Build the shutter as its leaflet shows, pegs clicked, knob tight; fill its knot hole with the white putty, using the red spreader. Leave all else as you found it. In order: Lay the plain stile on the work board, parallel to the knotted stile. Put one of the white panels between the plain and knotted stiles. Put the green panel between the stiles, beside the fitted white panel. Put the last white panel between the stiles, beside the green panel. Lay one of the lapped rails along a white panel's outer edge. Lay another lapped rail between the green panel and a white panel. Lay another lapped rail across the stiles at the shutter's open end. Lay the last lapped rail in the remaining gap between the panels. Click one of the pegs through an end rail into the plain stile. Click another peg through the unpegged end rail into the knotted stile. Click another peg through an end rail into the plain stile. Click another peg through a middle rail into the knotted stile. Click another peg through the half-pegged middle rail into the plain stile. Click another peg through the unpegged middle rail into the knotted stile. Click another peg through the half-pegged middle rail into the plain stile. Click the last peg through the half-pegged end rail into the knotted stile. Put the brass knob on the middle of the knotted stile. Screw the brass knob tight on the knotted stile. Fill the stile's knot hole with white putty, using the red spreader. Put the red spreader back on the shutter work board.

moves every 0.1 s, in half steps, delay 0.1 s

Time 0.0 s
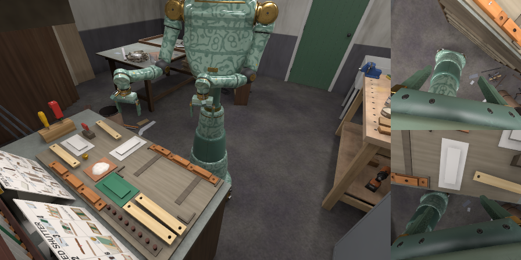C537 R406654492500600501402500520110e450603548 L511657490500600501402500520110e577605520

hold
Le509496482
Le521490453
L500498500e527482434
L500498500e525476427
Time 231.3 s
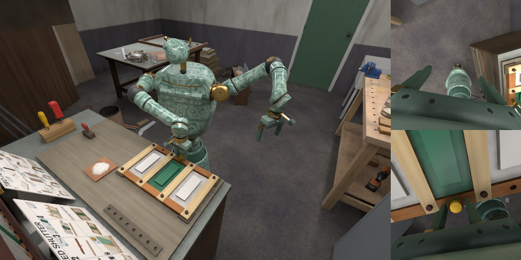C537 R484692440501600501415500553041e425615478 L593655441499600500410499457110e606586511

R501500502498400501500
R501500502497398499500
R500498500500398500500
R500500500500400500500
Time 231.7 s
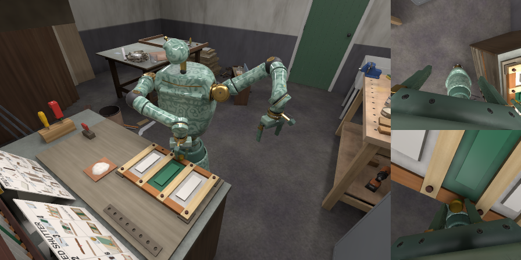C537 R484692440501600500402501480041e422622477 L593655441499600500410499457110e606586511

R501500502500400500500
R501500502500400500500
R500500500500400500500
R500500500498400501500
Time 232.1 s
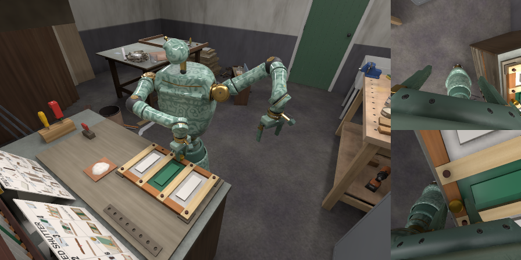C537 R484692440501600501452502412041e421631476 L593655441499600500410499457110e606586511

R501498502498398501500
R501498502500400500500
R500500500500400500500
R500500500500400500500
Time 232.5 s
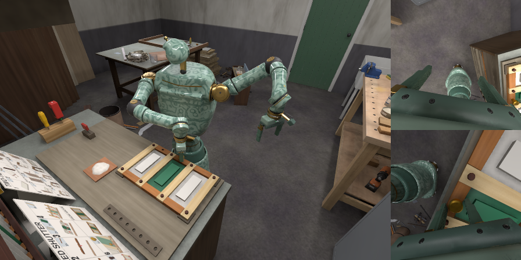C537 R484692440501600501518501402041e421636477 L593655441499600500410499457110e606586511

R501500502500406500500
R501500502499440498500
hold
R498498501498498501500
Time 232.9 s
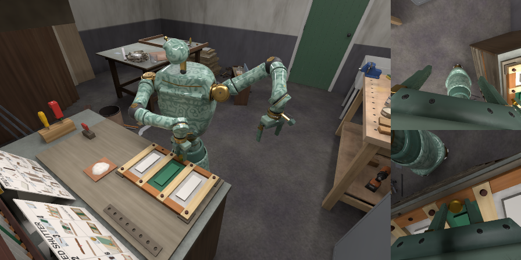C537 R484692440501600501574500433041e422641477 L593655441499600500410499457110e606586511

R498498501498500501480
hold
R501500502
hold
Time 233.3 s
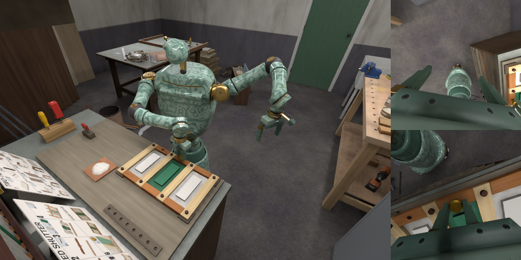C537 R484692440501600500574499433030e421641477 L593655441499600500410499457110e606586511

R501500502500508500500
R501500502502544499500
R501500502502582499500
R500500500501598502500
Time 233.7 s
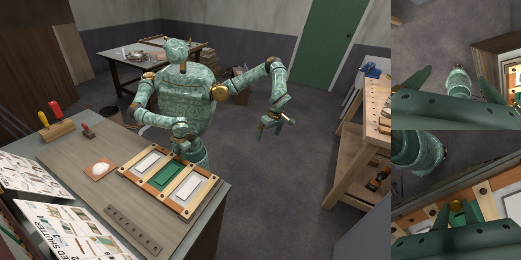C537 R484692440501600500563500422030e421640477 L593655441499600500410499457110e606586511

R500500500503600501500
R500500500502600499500
R500500500500602500500
R500500500500602500500
